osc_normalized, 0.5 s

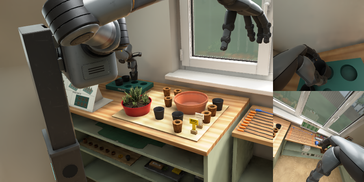R 382 -448 1325, 0 0 -100, 100 0 0, 96, tips 17 -13 122, 29 106 123, 6 107 125, -18 107 121. L 525 648 908, 0 0 -100, -55 -83 1, 49, tips 17 -10 124, 26 -75 124, 6 -76 125, -13 -42 57. Base. Camera -189 -998 1520, 37 84 -39, 89 -44 -10

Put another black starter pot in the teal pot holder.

[0.000, 0.000, 0.000, 0.000, 0.000, 0.000, -1.00, 0.000, 0.000, 0.000, 0.000, 0.000, 0.000, 0.000, 0.000, 0.000, 0.000, 0.000, 0.000, -0.004, 0.031, -0.035, 0.000, 0.000, 0.000, 0.28, 0.000, 0.000, 0.000, 0.000, 0.000, 0.000, 0.000, 0.000, 0.000, 0.000, 0.000, 0.000, 0.000, 0.000, 0.000]
